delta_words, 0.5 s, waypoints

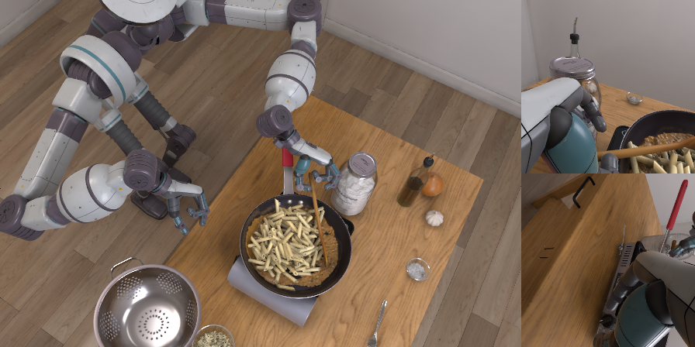R -146 1333 618, 23 75 -62, 77 25 59, 22, tips 22 29 153, 22 87 154, 8 54 93. L 224 1316 730, 11 78 -62, -99 7 -9, 21, tips 24 -29 134, 25 -86 135, 9 -55 93. Camera 1479, 3 86 51, 100 -4 0

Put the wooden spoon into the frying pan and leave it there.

R right 0t500499500i500500500m500500500 L left 35 up 98 away 52 open 1t500500500i500500500m500500501
